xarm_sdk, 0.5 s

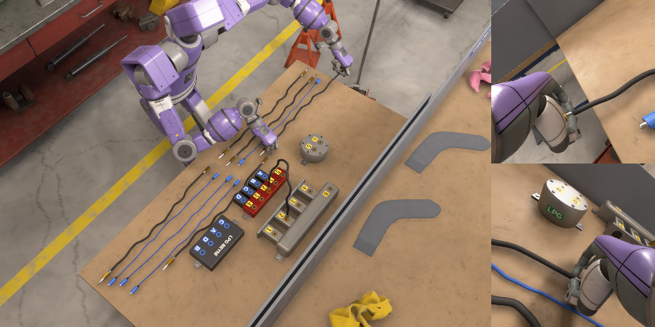R 453 21 2, 0 2 -100, 100 -2 0, 0, tips 18 38 105, 19 56 107, 6 43 64, -10 42 56. L 460 549 7, 0 -2 -100, -100 0 0, 0, tips 18 -37 105, 19 -56 107, 7 -44 63, -10 -42 56. Base. Camera 1139 -900 1639, -36 41 -84, 77 64 -3
right.set_servo_cartesian([452.9, 20.7, 2.3, 179.9, -1.1, 88.8])
right.set_gripper_position(0)
right.move_thumb(17.9, 37.7, 105.1)
right.move_index(18.8, 55.7, 107.4)
right.move_middle(6.4, 43.3, 64.3)
right.move_ring(-10.2, 42.3, 56.5)
left.set_servo_cartesian([459.9, 548.7, 7.0, 179.7, -1.1, -90.0])
left.set_gripper_position(0)
left.move_thumb(18.0, -37.2, 105.1)
left.move_index(18.9, -55.5, 107.0)
left.move_middle(6.6, -44.4, 63.3)
left.move_ring(-10.1, -42.4, 56.4)
base.move(0.0, 0.0, 0.0)

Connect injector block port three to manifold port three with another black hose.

right.set_servo_cartesian([453.1, 28.7, 19.3, 180.0, -16.3, 88.8])
right.move_thumb(21.8, 63.5, 85.7)
right.move_index(24.9, 29.7, 86.3)
right.move_middle(6.4, 44.3, 62.6)
right.move_ring(-10.2, 42.4, 56.1)
left.set_servo_cartesian([459.5, 540.7, 20.2, 179.6, -16.2, -90.1])
left.move_thumb(22.2, -63.1, 86.7)
left.move_index(24.9, -29.9, 87.2)
left.move_middle(6.6, -43.9, 63.9)
left.move_ring(-10.0, -42.0, 56.6)
base.move(0.0, -0.1, 0.0)
